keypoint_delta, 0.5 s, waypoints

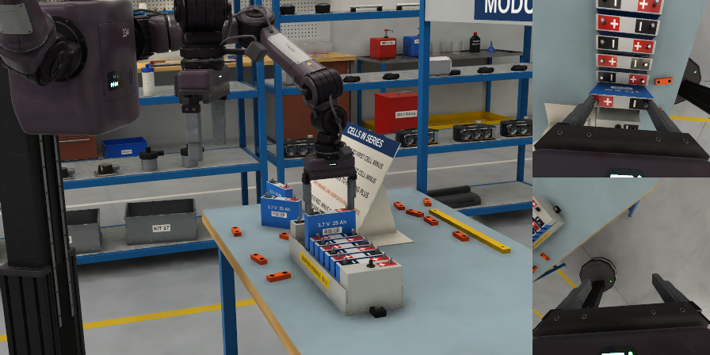R -99 221 1110, 0 100 0, -23 0 -97, 110. L 133 481 1630, 0 100 1, -96 0 -27, 95. Base. Camera 638, -1 24 97, 100 3 0

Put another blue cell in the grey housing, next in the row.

R500500500 L500544500511499502492499497 B500500500
